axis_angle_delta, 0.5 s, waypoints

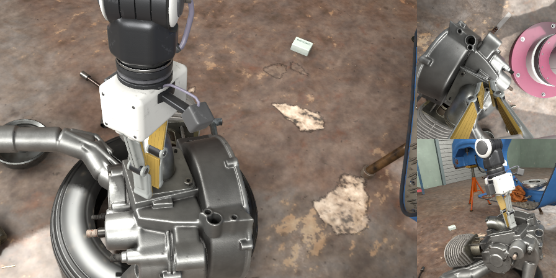R 346 -259 343, -20 -3 -98, -81 56 15, 13. Camera 24 -275 871, 60 -11 -79, -4 -99 10

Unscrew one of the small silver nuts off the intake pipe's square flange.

position: -0.3 0.6 0.0; rotation: -0.20 -0.02 -0.98 50.9; gripper: 2.8
